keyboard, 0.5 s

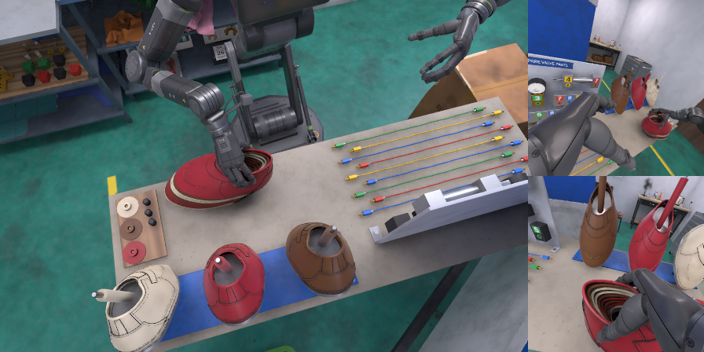R -61 842 384, 40 92 2, 9 -1 -100, 94, tips 16 -8 124, 21 99 126, 4 103 125, -12 109 120, -27 104 102. L 362 614 568, -84 53 -9, -7 7 100, 96, tips 16 12 123, 21 -102 125, 3 -106 126, -13 -107 122, -27 -102 104. Base. Camera 993, -2 92 38, 100 2 0

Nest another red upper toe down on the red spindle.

R> a1 r20 w1 l4 x18 thumb 1 9 1 index 0 -6 -1 middle 0 -7 -1 ring 0 -3 1 little 0 -1 1
